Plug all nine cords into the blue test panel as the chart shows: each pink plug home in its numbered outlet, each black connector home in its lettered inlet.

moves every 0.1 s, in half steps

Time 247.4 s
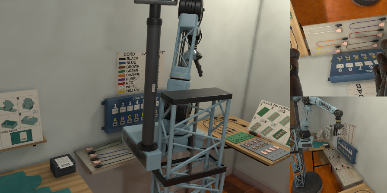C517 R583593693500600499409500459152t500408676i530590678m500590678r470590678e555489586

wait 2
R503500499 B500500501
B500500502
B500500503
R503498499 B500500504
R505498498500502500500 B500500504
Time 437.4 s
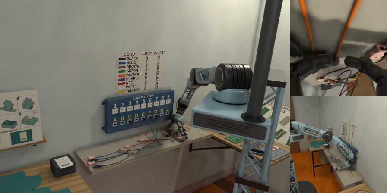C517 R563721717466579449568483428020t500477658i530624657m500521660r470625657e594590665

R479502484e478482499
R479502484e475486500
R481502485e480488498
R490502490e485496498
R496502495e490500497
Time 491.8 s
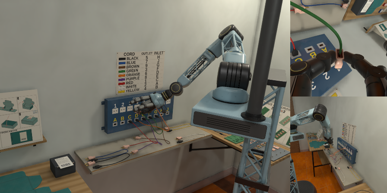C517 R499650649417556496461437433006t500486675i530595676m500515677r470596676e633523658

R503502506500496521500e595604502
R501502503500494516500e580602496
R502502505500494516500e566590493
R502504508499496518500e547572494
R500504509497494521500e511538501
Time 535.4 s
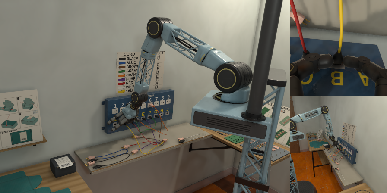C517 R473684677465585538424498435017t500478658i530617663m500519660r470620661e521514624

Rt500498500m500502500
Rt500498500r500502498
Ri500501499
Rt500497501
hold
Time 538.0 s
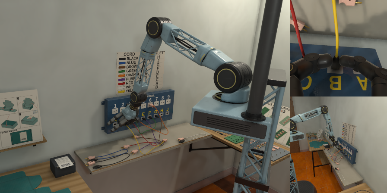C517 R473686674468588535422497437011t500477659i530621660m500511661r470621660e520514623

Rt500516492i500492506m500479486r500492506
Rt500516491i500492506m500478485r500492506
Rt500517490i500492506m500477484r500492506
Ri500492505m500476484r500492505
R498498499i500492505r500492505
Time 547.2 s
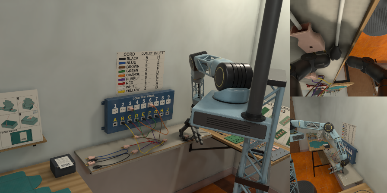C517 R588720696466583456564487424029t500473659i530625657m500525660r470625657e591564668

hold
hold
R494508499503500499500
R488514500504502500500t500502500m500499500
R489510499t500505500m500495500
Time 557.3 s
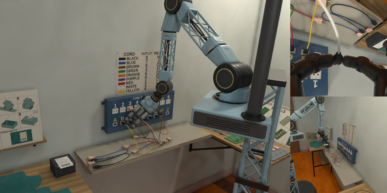C517 R493655628446582519454490412014t500479658i530594676m500517660r470594677e543482617

R402506466502520501500e419510432
R401506468500520500500e424510431
R405508470500520500500e424512426
R413520493500522500500e428524440
R430534523501524498500e437540461
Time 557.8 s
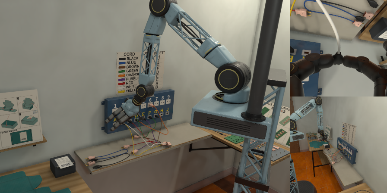C517 R469659623451582529438490422014t500479659i530594676m500517660r470594677e522486600

R462542557501522498500e460546498
R496546578500516500500
R515548588500514500500
R521548590500512500500
R515548584500512500500
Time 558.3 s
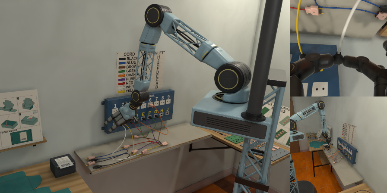C517 R469672644457583535427491432014t500479659i530594676m500517660r470594677e517499608

R508548580500510500500
R496544569501508498500t500516490m500478488
R484540558e495546529
R476532544
R478526536
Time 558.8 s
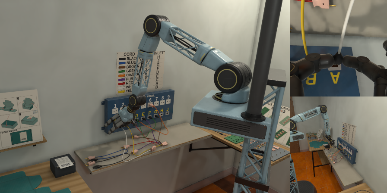C517 R465683660459583538424492436014t500480658i530594676m500517660r470594677e517511617

R486516522
Rt500515491m500479488
Rt500513492i500499500m500481490
Rt500510494i500498501m500486493r500498501
Rt500508495m500490495
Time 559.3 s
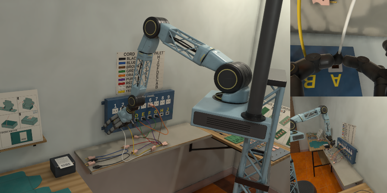C517 R464684662459583538424492436014t500480658i530593677m500517661r470593677e516514618

Rr500499500
Ri500501500m500489495r500501500
hold
hold
hold
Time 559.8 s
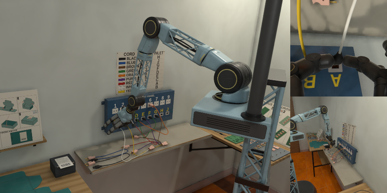C517 R464684662459583538424492436014t500480658i530594677m500517661r470594677e516514618

hold
hold
R497498505498500499500
R494496511495500497500
R492494514493500496500
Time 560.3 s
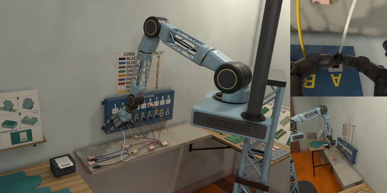C517 R463684663460584536424491436014t500480658i530594677m500517661r470594677e517514619

R492494514493500496500
R493498512
R493500508
R494500506
R497500505
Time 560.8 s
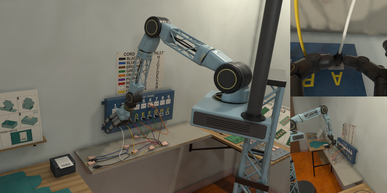C517 R462684666461586534424491436014t500480658i530594677m500517661r470594677e518514620

R497500505
R497500505
hold
hold
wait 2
R495498504
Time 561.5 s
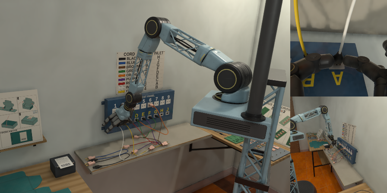C517 R461684667461586534424491436014t500480658i530594677m500517661r470594677e518514621

R493500508
R491500511m500487493r500500499
R490500515t500509495m500485491
R490502515t500510494m500483490r500501499
R491502516t500512494m500481489
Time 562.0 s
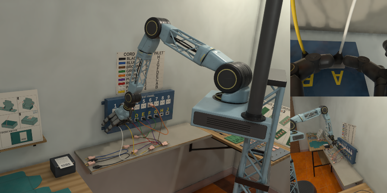C517 R460684668462586534423491436014t500480658i530594677m500518661r470594676e518515621

R489502517t500513493m500478488
R487502520t500514492m500476486
hold
hold
R493500512
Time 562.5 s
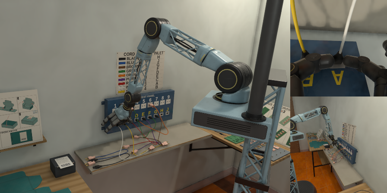C517 R460684669462586534423491437014t500480658i530594677m500518661r470595676e517515620

R496498507
hold
R496498507500498500500
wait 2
Rt500507496m500487493
Rt500500499m500499500
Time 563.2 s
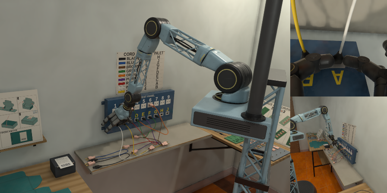C517 R460684669462586534423491436014t500480658i530594677m500518661r470595676e517515620

Rt500499500m500501500
hold
Rt500498500m500501500
Rm500502500
Rt500495501m500503500
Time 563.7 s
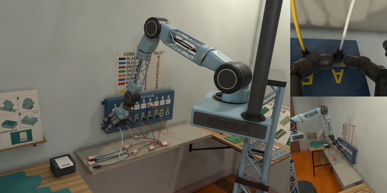C517 R459683669462586534423491436016t500480657i530594677m500519661r470595676e517515620

Rt500494501m500503500
Rt500493501
hold
Rt500495502
Rt500496502
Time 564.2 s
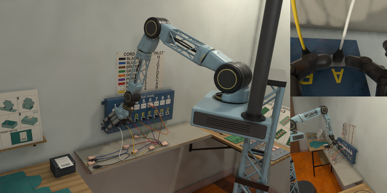C517 R459683669462586534424492436024t500475657i530594677m500522661r470595676e517515620

hold
hold
R501506498498500499500
R505510491500500496500
R507514483499502493500t500499501
R506514481499502493500
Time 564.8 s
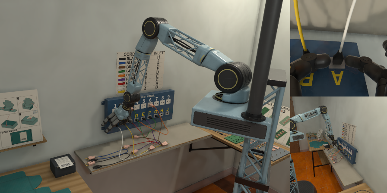C517 R460684668465587535423495436025t500473658i530594677m500522661r470595676e514515616

R504512484499502493500
Rt500501501
R501502498500500500500
hold
Rt500504499i500531480m500495499r500530481
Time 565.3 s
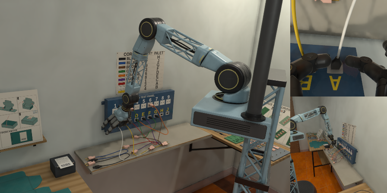C517 R461686666468588535422497437024t500475659i530594677m500522661r470595676e511515612

Rt500506499m500494499
Rm500494499
Rm500494500
Rt500503500i500502498m500495500
Rt500498500m500495500
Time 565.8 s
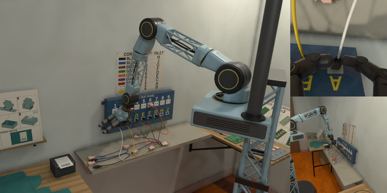C517 R461686666468588535422497437011t500480658i530625657m500514660r470624657e511515613

Rm500495500
Rt500504497i500498502m500492496r500499501
Rt500511494i500494505m500486491r500495504
Rt500516491i500493506m500481486r500491507
Ri500493506r500492507
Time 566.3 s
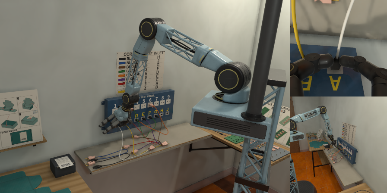C517 R461686665468588535422497437009t500479658i530620661m500511660r470620661e511515612

Rt500517491i500492506m500479486r500492506
Ri500492506r500492506
Rt500516492i500492506r500492505
R495498504i500492505r500492505
R494496506m500478486r500492505
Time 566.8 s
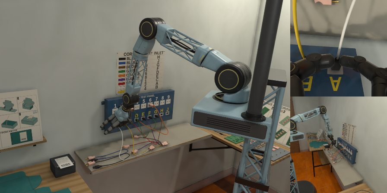C517 R462686665468588535422497437007t500481658i530609669m500511660r470608670e511515612

R493494508i500497502r500492505
R491496511i500496502
R490498515
R486498517i500497501
R487500516i500497501
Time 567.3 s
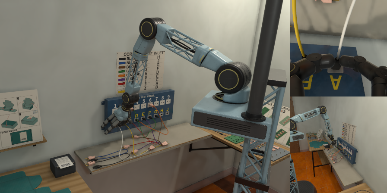C517 R461685666468588535422497437007t500481658i530602673m500511660r470600675e511515612

R487498516i500496502
R486498517i500495502
Ri500495502
R487498516
R490498510
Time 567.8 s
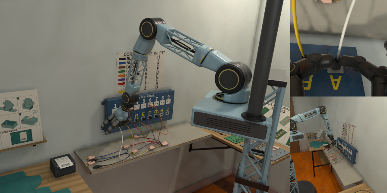C517 R461685666468588535422497437007t500481658i530596675m500511660r470600675e511515612

R492498510
hold
hold
R493498508t500507496m500488493
R494498506t500501500m500499500
R495498504t500499500m500501500
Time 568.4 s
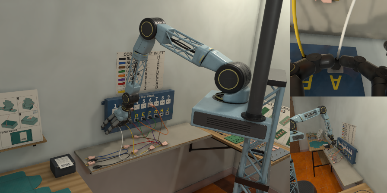C517 R461685666468588535422497437007t500481658i530596676m500511660r470600675e511515612

hold
Rt500499500m500502500
R500496500t500498500
R503480495t500495500i500502499m500506500r500502499
R510462485t500492499i500514492m500510500r500513492
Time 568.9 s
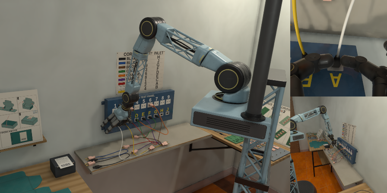C517 R461683666468588535422497437012t500479658i530596676m500514660r470600675e511513612

R523452467t500492500i500517491m500511500r500514491
R536452451t500495500i500516490r500513491
R547456439500504500500t500499500i500514490r500511491e515442469
R556460432498510499500i500513490r500511491
R560460433497518501500i500509493r500509493
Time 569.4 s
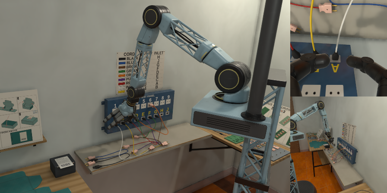C517 R471671653469588536420496440029t500472658i530618662m500524660r470618662e515498604

R561460435496526500500i500506495r500506495
R565458440496532500500
R563458444496536500500
R562460445496534498500r500503497
R556462449496532498500i500501500e505458429
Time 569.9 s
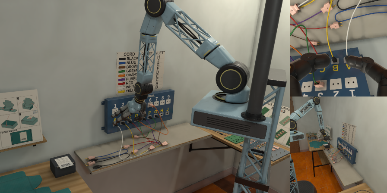C517 R488659636478589540407493464029t500473658i530624657m500525660r470621660e516484587

R543470460498526499500
R532480472498518499500
R517490486
hold
hold
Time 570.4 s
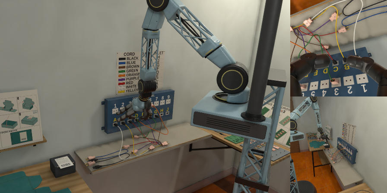C517 R495654630484589542403493477029t500473658i530625657m500525660r470622659e518479579

hold
Rm500501500
Rt500493508m500508507
Rt500476517m500528517
Rt500452520m500551519
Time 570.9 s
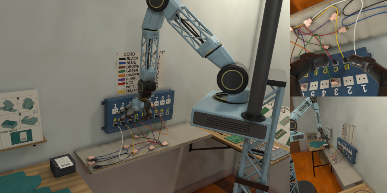C517 R495654630484589542403493477044t500466665i530625657m500534668r470622659e518479579

Rt500446512m500556510
hold
Rm500519497
Rt500488497
hold
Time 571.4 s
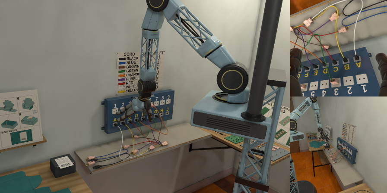C517 R495654630484590542403493477152t500412677i530625657m500589678r470622659e518479579

R501502498500502500500t500498499m500499500r500502498
R510508499500508500500t500504499m500495500
R517514498502516501500t500508500m500491500
R522518498504520500500t500510500m500490500r500503497
R523520499504520500500t500510499m500490499
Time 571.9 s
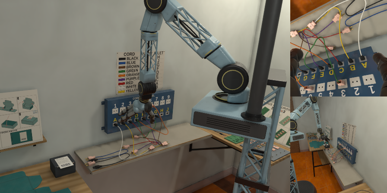C517 R499657630488589544401493487141t500416676i530625657m500581679r470621660e514482577

R522520498503520499500t500509499m500490499
R523518499503518499500t500507499m500489499
R522518498503518499500t500506500m500489500
R522518498503520499500t500506500m500489500
R522520498503520499500t500507500m500489501
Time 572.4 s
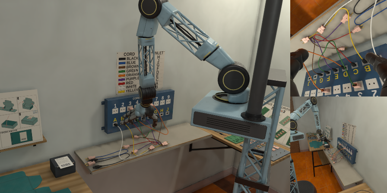C517 R505662630496588548400493505114t500427676i530625657m500565678r470621661e508487573

R523520496503518499500t500508500m500488501
R522518498504518500500t500508500m500488500
R523518499504520500500t500509500m500488500e482522492
R522518498503520499500t500509500m500489500e482522492
R523518499503518499500t500509500m500489500e480524487
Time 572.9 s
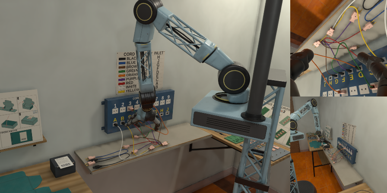C517 R511667629505586550403492523087t500438676i530625657m500548678r470621661e503494571

R523518499503518499500t500509500m500489500e477526483
R522518498503520499500t500509500m500488500e478526481
R522520498503520499500t500509500m500488500
R522520498503520499500t500510500m500488500
R523522499503518499500t500511500m500488500
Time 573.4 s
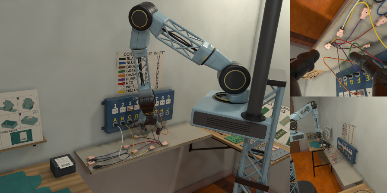C517 R517672629515585551409492540058t500450676i530625657m500531678r470621661e497501567

R522524501503518499500t500512500m500488500
R521526503501516498500t500512500m500488500
R519528503501514498500t500512500m500489500
R518528505501512498500t500512500m500494500
R517528507503508499500t500513500m500496500
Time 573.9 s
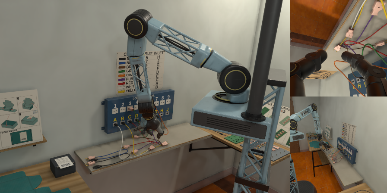C517 R523679629523584550416492553026t500466676i530625657m500515679r470621661e492510566

R514528508502506501500t500513500
R511528509500504500500t500513500
R509530509t500503499m500498499
R507530508t500505498i500498502m500490496r500502498
R507528508t500502500i500499500m500499500r500504496
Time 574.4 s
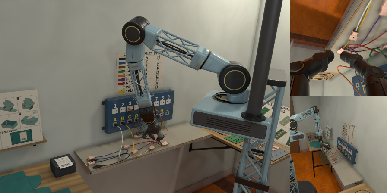C517 R526687632525583549417492555009t500479676i530625657m500511677r470620661e490518572

R509528509t500504500
R506528510t500503501i500501499m500505502
R506528510t500501499i500503497m500499499
R507528508t500507497i500502498m500488495r500502498
R509528509t500502500i500505496m500501500r500505496
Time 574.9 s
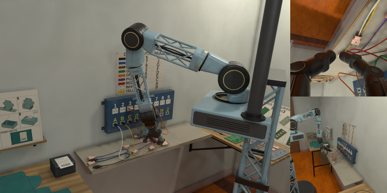C517 R528695634525583549417492555003t500483675i530621661m500509677r470620661e489525578

R509528509
R506528510i500505496r500505496
R505530512t500500501i500503497r500504496e502528529
R504530514500502500500e502528529
R499530522e501530523
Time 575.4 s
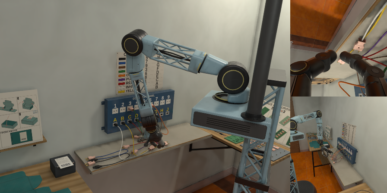C517 R529703637525583549417492556005t500484676i530624657m500512678r470624658e489533585

R492530527r500501499e499530518
R482524536e499528511
R475518541t500499500m500502500e496522503
R470512545t500495500m500506500e494520494
R469510544t500492500m500509500e489522483
